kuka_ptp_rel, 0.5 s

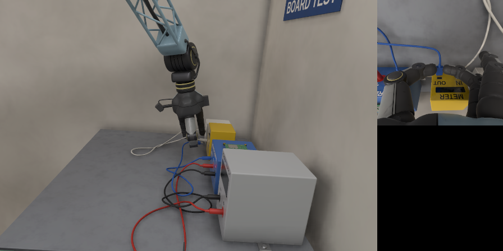R joints 20 75 37 69 -63 43 -20, 936 -28 52, 20 -8 -98, 55 83 4, 11, tips 0 -19 157, 30 96 176, 0 15 160, -30 100 175. Torso joints 682. Camera 413 -744 378, 55 79 -29, 83 -55 7

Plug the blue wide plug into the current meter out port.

PTP_REL {A1 -0.28, A2 1.25, A3 0.05, A4 -2.51, A5 0.29, A6 0.27, A7 -1.47}
GRIP(0.0)
